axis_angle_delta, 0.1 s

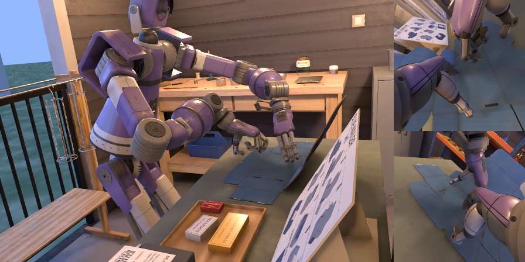R 425 -21 34, 10 3 -99, 96 25 10, 29, tips 16 17 107, 16 78 108, 6 44 74, -10 40 66. L 540 20 34, 25 4 -97, -17 99 0, 96, tips 15 12 123, 21 -103 125, 4 -106 125, -12 -107 122. Base. Camera 763 -1093 468, -43 86 -28, 90 41 -11

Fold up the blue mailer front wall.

right position: -0.8 3.7 -0.5; rotation: 0.20 0.26 -0.95 0.4; gripper: 2.9; thumb: 0.0 0.0 0.0; index: 0.0 0.0 0.0; middle: 0.0 0.0 0.0; ring: 0.0 0.0 -0.1
left position: 0.8 0.0 0.0; rotation: -0.14 0.99 -0.04 7.9; thumb: 0.0 0.0 0.0; index: 0.0 -0.2 -0.1
base: 0.0 0.0 0.0
